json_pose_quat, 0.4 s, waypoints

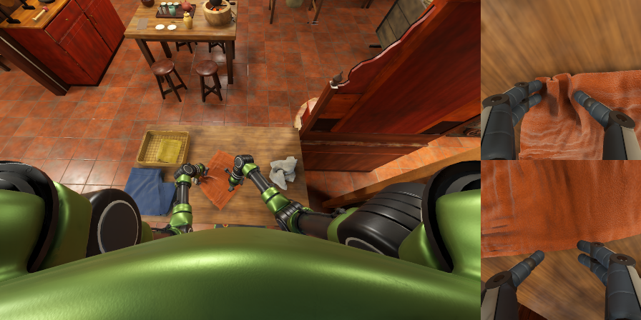R 354 23 860, 2 -1 -100, 78 -62 2, 50, tips 0 -34 145, 12 33 147, -12 34 147. L 412 244 820, -2 1 -100, 79 -62 -2, 49, tips 0 29 144, 12 -36 146, -12 -37 146. Base. Head 0 66. Camera 91 0 1810, 41 0 -91, 0 -100 0
{"right": {"position": [0.354, 0.023, 0.860], "rotation": [0.009, 0.900, 0.435, 0.004], "gripper": 0.050, "thumb": [0.000, -0.034, 0.145], "index": [0.012, 0.033, 0.147], "middle": [-0.012, 0.034, 0.147]}, "left": {"position": [0.412, 0.244, 0.820], "rotation": [0.009, -0.899, -0.437, 0.008], "gripper": 0.049, "thumb": [0.000, 0.029, 0.144], "index": [0.012, -0.036, 0.146], "middle": [-0.012, -0.037, 0.146]}, "base": [0.000, 0.000, 0.000], "head": [0.000, 1.149]}

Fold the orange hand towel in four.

{"right": {"position": [0.355, 0.024, 0.860], "middle": [-0.012, 0.033, 0.146]}, "left": {"position": [0.412, 0.244, 0.818], "rotation": [0.007, -0.900, -0.437, 0.008], "gripper": 0.030, "thumb": [0.000, 0.024, 0.144], "index": [0.012, -0.024, 0.146], "middle": [-0.012, -0.024, 0.146]}, "head": [0.002, 1.149]}
